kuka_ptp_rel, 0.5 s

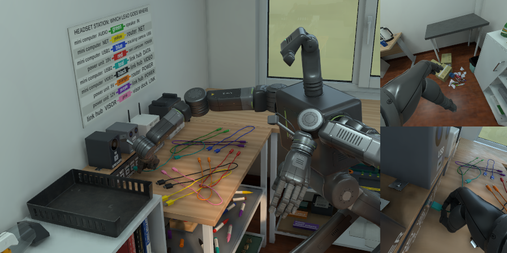R joints 95 36 -109 63 -113 99 -8, 586 -433 21, 29 -27 -92, -70 -71 -2, 0, tips 16 40 107, 19 54 110, 6 45 62, -10 44 56, -22 42 51. L joints 146 82 -109 140 -108 100 -62, 397 339 270, 35 -22 -91, -52 -85 0, 96, tips 15 12 123, 21 -106 124, 4 -106 125, -13 -107 122, -28 -104 102. Torso joints 191. Base. Camera 935 1230 907, -31 -87 -38, -93 35 -6

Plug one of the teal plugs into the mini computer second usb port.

R: PTP_REL {A1 0.57, A2 0.18, A3 -0.04, A4 0.26, A5 -0.18, A6 0.37, A7 -0.51}
R: SET_thumb({thumb_x 0.9, thumb_y 4.2, thumb_z -6.5})
R: SET_index({index_x 1.2, index_y -3.7, index_z -6.3})
L: PTP_REL {A1 -0.06, A2 -0.09, A3 -0.04, A4 -0.06, A5 -0.04, A6 -0.05, A7 0.03}
